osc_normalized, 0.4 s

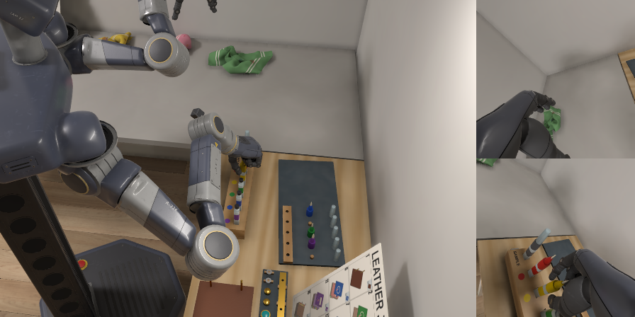R 461 -123 112, 0 0 -100, 99 15 0, 10, tips 9 29 124, 23 64 125, 7 44 73, -10 41 65, -22 40 58. L 478 263 381, 0 0 -100, -100 0 0, 96, tips 15 12 123, 21 -106 124, 4 -106 125, -13 -107 122, -28 -104 102. Base. Camera 97 -908 1041, 28 63 -72, 91 -40 0

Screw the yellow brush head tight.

[0.000, 0.000, 0.000, 0.000, 0.000, 0.000, 1.00, 0.043, 0.083, -0.008, -0.022, -0.084, -0.018, 0.000, 0.000, 0.000, 0.000, 0.000, 0.000, 0.000, 0.000, 0.000, 0.000, 0.000, 0.000, 0.000, 0.000, 0.000, -1.00, 0.000, 0.000, 0.000, 0.000, 0.000, 0.000, 0.000, 0.000, 0.000, 0.000, 0.000, 0.000, 0.000, 0.000, 0.000, 0.000, 0.000, 0.000]
